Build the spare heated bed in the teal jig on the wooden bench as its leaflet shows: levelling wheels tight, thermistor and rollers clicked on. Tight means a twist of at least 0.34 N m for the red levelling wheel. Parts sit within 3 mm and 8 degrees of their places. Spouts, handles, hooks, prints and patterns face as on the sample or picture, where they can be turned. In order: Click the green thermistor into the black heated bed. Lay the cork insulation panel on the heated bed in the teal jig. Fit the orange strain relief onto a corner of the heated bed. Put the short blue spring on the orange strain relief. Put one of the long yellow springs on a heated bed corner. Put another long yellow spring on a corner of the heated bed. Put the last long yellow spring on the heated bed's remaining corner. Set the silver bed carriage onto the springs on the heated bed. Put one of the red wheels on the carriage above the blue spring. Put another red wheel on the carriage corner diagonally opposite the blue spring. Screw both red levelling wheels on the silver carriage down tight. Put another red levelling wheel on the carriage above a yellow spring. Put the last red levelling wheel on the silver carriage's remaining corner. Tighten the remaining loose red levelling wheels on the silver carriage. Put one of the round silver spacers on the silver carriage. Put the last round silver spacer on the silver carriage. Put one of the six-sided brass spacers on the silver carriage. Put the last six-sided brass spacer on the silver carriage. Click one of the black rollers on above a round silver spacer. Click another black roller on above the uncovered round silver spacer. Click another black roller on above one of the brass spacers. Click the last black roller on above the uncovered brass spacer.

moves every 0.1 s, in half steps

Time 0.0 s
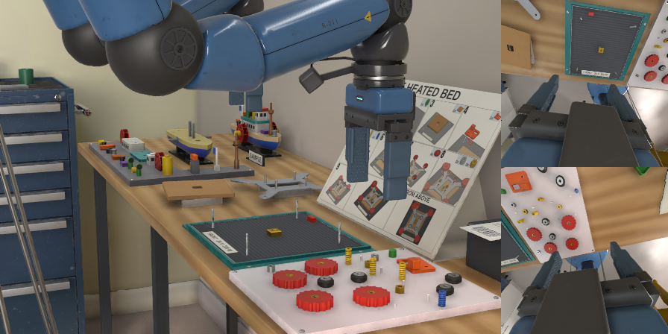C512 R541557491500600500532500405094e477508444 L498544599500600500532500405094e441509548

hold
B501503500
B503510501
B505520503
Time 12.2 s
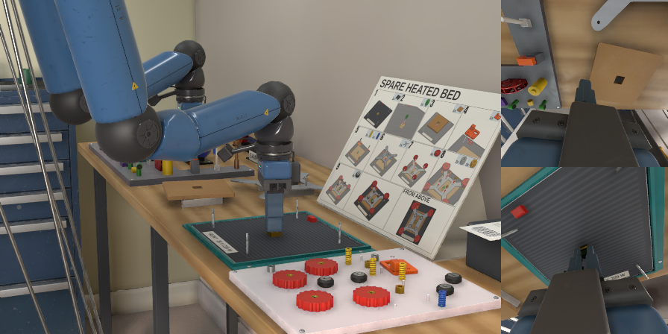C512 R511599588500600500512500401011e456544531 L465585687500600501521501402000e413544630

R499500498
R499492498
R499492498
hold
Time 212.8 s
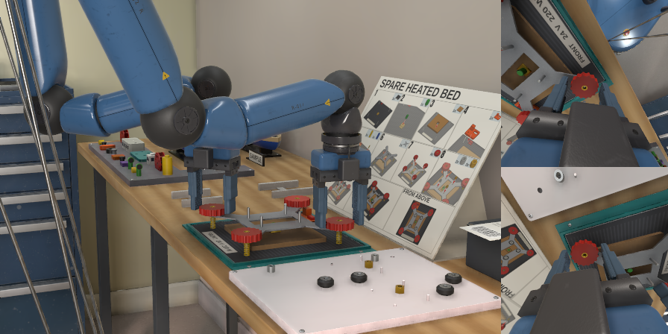C512 R540593576500600500407500463061e472539534 L482593600500600500405500532061e404546613

R500500500500398500500 L500498500500398500500
R500500500500398500500 L498498501500398500500
R500498500500398500500 L498500501500398500500
R500498500500398500500 L500500500500398500500
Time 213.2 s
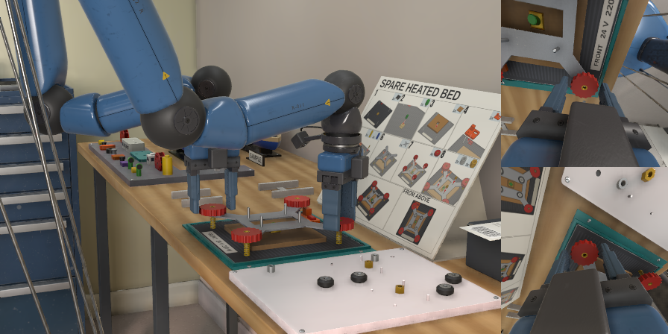C512 R540593576500600500461500408061e472539534 L482593600500600500410500456061e404546613

R500500500500396500500 L500500500500398500500
R500500500500398500500 L500500500500398500500
R500498500500398500500 L499500498500398500500
R500498500500398500500 L499498498500398500500
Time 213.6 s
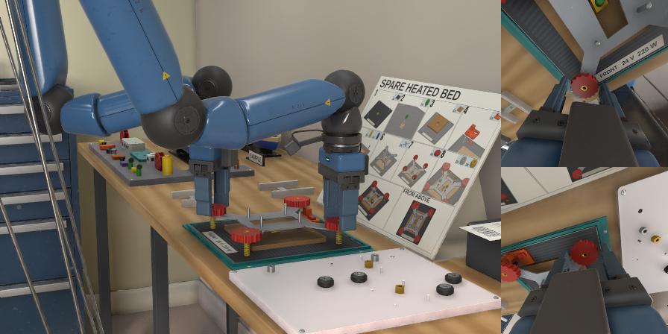C512 R540593576500600500538500407061e472539534 L482593600500600500468500405061e405546613

R500500500500398500500 L500498500500398500500
R500500500500398500500 L500500500500398500500
R500498500500398500500 L500500500500398500500
R500498500500398500500 L500500500499398498500
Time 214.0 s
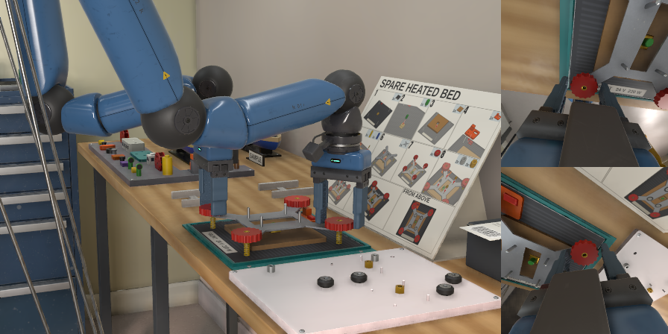C512 R540593576500600500592500461061e472539534 L482593600499600500545500410061e405546613

R500500500500398500500 L500500500499398498500
R497500499500398500500 L498498501500398500500
R498500501499398498500 L498498501500398500500
R500500500499398498500 L500500500500398500500
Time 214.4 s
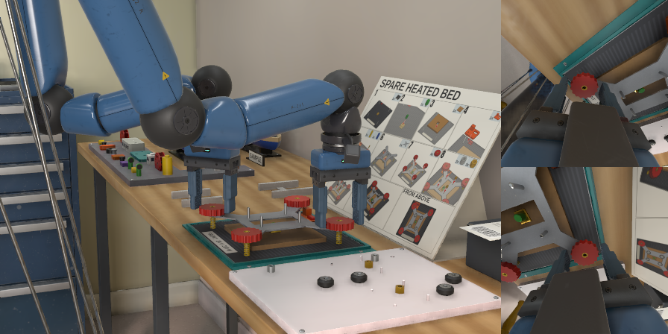C512 R540593576501600500593500538061e472539534 L482593600500600500595500468061e404546613

R500498500500398500500 L500500500500398500500
R500498500500398500500 L500498500500398500500
R500500500500398500500 L499498498500398500500
R499500498500398500500 L499500498499398498500
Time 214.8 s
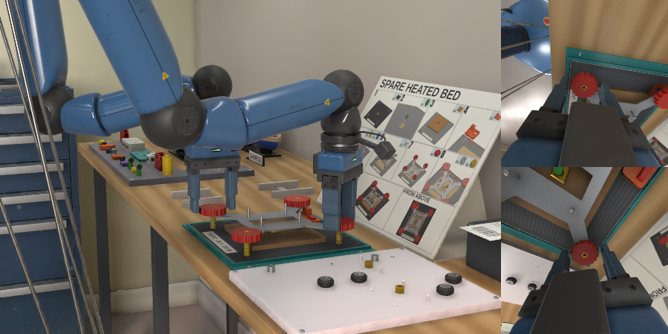C512 R540593576500600500539500592061e471539534 L482593600500600500589500545061e405546613

R500498500500398500500 L500500500499398498500
R500498500500398500500 L500500500500398500500
R500500500500404500500 L500498500500404500500
R500500500500442500500 L500498500500440500500
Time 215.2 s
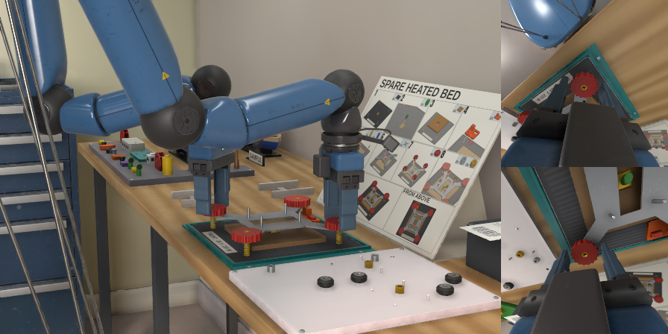C512 R540593576500600500468500595061e472539534 L482593600500600500538500593061e404546613

R500500500500480500500
hold
R498500501500500500460 L500500500500500500460
R498498501500502500460 L500500500500500500460
R500498500500500500460 L500500500500500500460
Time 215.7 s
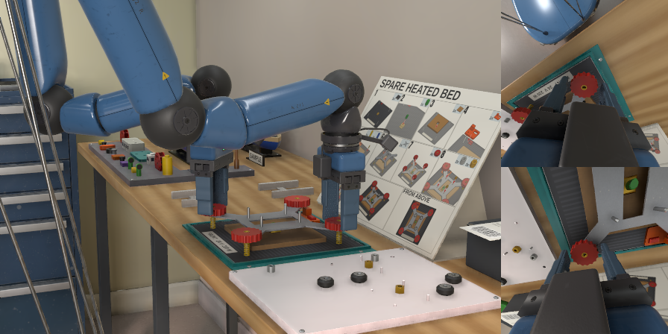C512 R540593576500600500465500594061e471539534 L482593600500600500534500594061e404546613

R500500500500500500500
R500500500500500500460 L500500500500500500460
R500500500500500500490 L500500500500500500490
R500500500500500500490 L500500500500500500490
R500500500500500500490 L500500500500500500490
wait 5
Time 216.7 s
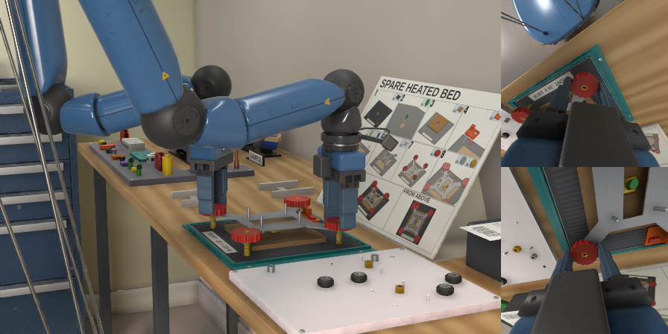C512 R540592576500600500465500594050e472539534 L482593600500600500534500594050e404546613

R500500500500544500500 L500500500500544500500
R500500500500588500500 L500500500500588500500
R500500500500602500500 L500500500500602500500
R499500498500602500500 L500500500500602500500
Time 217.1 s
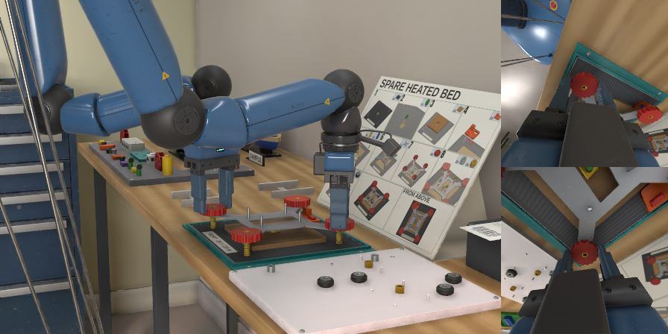C512 R540592576500600500526500596050e472539534 L482593600500600499583500556050e404546613

R499500498500602500500 L500500500500602500500
R500500500500602500500 L500500500500602500500
R500500500500602500500 L500500500500602500500
R500500500500602500500 L500500500500604500500
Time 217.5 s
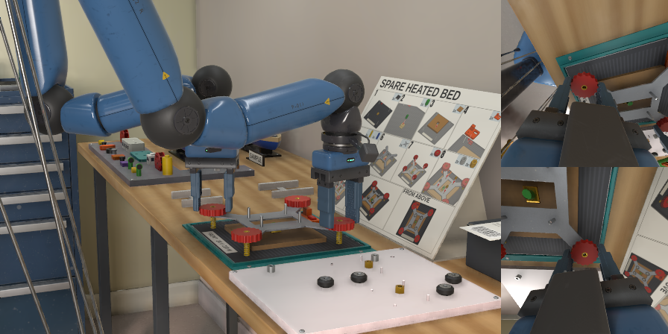C512 R540593576500600500587500550050e472539534 L482593600500600499598500481050e404546613

R500500500500602500500 L500500500500604500500
R500500500500602500500 L500500500500602500500
R500502500500602500500 L500500500500602500500
R500502500500602500500 L500500500500602500500
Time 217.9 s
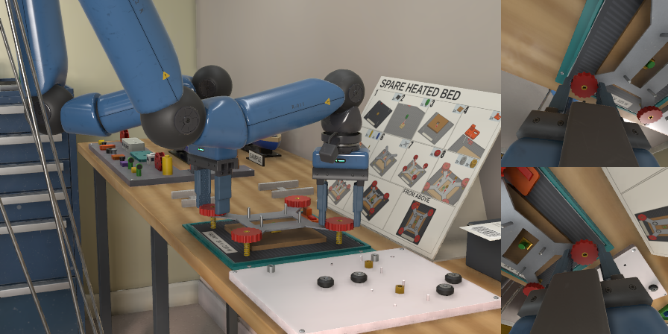C512 R540593576500600500597500474050e472539534 L482593600500600500556500417050e405546613

R498502501500602500500 L500500500500602500500
R498502501500602500500 L500500500500602500500
R498502501500602500500 L500500500500604500500
R498502501500604500500 L500500500500604500500
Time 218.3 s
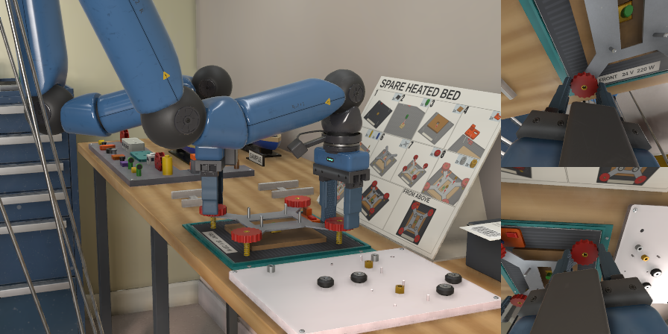C512 R540593576500600500550500413050e472539534 L482593600500600500480500402050e405546613

R498502501500604500500 L500500500500602500500
R498502501500602500500 L500500500500602500500
R498502501500602500500 L500500500500602500500
R498502501500602500500 L500500500500604500500
